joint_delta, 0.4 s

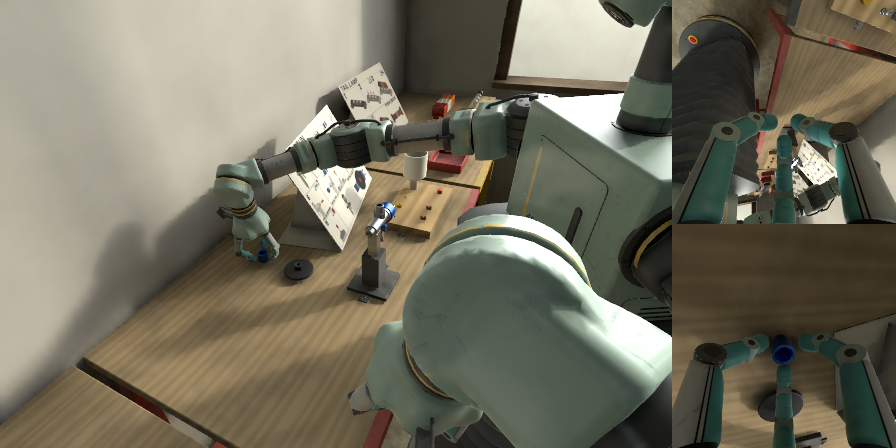R joints 77 29 -84 49 -141 109 -45, 621 -338 27, -8 -17 -98, -86 -49 16, 38, tips 0 -27 146, 23 13 147, -23 13 147. L joints 125 69 -104 130 -89 88 49, 361 233 284, 10 -38 -92, 97 25 0, 18, tips 0 17 147, 15 -8 146, -15 -8 146. Torso joints 401. Base. Camera 412 449 644, 1 -82 -57, -100 3 -6

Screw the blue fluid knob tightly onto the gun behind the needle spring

R497497501494500495499492t500504500i495497499m504498500 L500501500500500499500501i500500500m500500500 B500500500
